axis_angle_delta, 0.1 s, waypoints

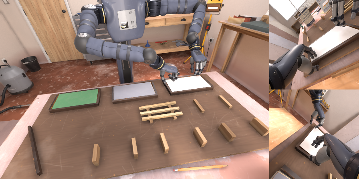R 539 87 66, 1 15 -99, 8 99 15, 35, tips 15 22 125, 24 72 125, 6 72 125, -10 40 66, -21 39 59. L 515 296 49, 17 -5 -98, -96 22 -18, 31, tips 15 -24 124, 24 -70 125, 6 -70 125, -10 -40 66, -21 -39 60. Base. Camera 1025 -285 482, -74 24 -63, 36 93 -6

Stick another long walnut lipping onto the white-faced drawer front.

right position: 2.5 0.1 0.2; rotation: -0.99 0.06 0.14 8.0; gripper: 3.6; thumb: 0.0 0.0 0.0; index: 0.0 0.0 0.0; ring: 0.0 0.0 0.0; little: 0.0 0.0 0.0
left position: 0.0 0.0 0.0; rotation: 0.24 0.97 0.02 0.6; gripper: 3.1; thumb: 0.0 0.0 0.0; index: 0.0 0.0 0.0; middle: 0.0 0.0 0.1; ring: 0.0 0.0 0.0; little: 0.1 0.0 0.0
base: 0.0 0.0 0.0
